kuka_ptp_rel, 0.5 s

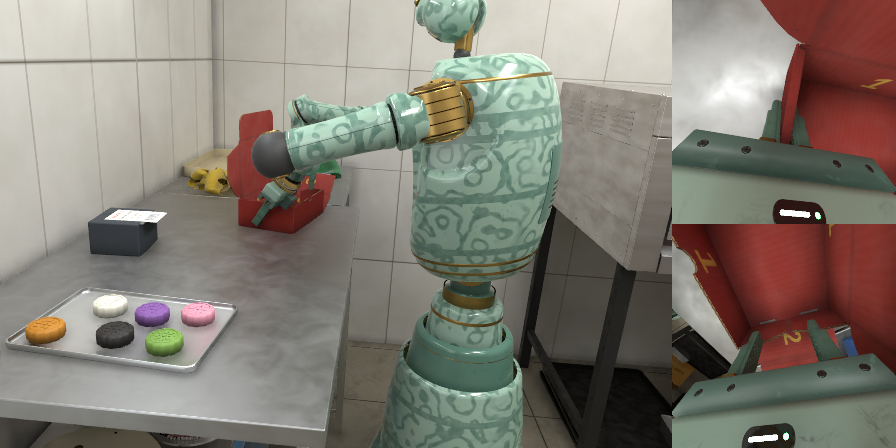R joints 79 25 -73 88 113 -120 7, 529 -121 80, 0 1 -100, 100 5 0, 63. L joints 80 27 -96 105 65 -96 118, 539 92 25, 55 5 -83, 6 -100 -3, 10. Torso joints 291. Base. Camera -152 1270 445, 36 -89 -30, -92 -39 5

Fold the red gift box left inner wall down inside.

R: PTP_REL {A1 3.82, A2 1.95, A3 -0.49, A4 3.44, A5 4.20, A6 -1.16, A7 5.64}
R: GRIP(63.8)
L: PTP_REL {A1 0.53, A2 0.31, A3 0.48, A4 1.04, A5 0.90, A6 -1.09, A7 0.86}
L: GRIP(0.0)
